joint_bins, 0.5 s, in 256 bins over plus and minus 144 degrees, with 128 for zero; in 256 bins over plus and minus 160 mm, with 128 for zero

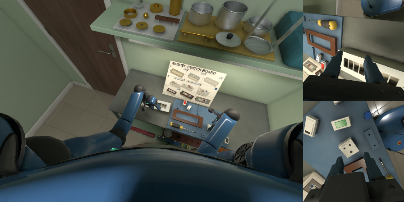R joints 41 -3 102 0 -99 88, 335 -432 932, 0 1 -100, -78 63 0, 52. L joints -17 13 78 31 -91 -3, 462 -25 944, -16 -49 -85, 31 80 -52, 52. Torso joints 845. Base. Camera 94 1 1752, 47 1 -88, 2 -100 0

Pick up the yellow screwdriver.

138 131 122 128 130 115 141 125 124 126 146 134 173 142 128 128 128 128
